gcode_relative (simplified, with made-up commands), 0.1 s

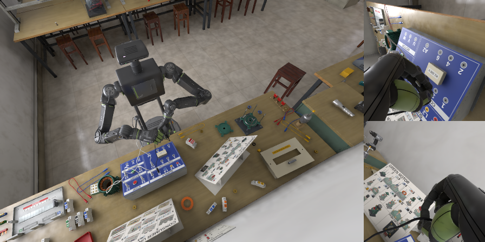R 507 -30 1112, 37 54 -76, 44 62 65, 0, tips 17 42 107, 19 51 108, 7 46 62, -10 43 56, -22 42 51. L 430 15 981, 73 3 -69, 26 92 31, 0, tips 17 -42 123, 21 -53 124, 3 -58 126, -12 -52 122, -27 -53 109. Base. Camera 942 -69 2018, -48 18 -86, 43 90 -4

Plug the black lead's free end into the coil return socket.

T2 G91 G1 X-2.8 Y5.7 Z3.9 A-0.8 B1.2 C-2.9 S0.0
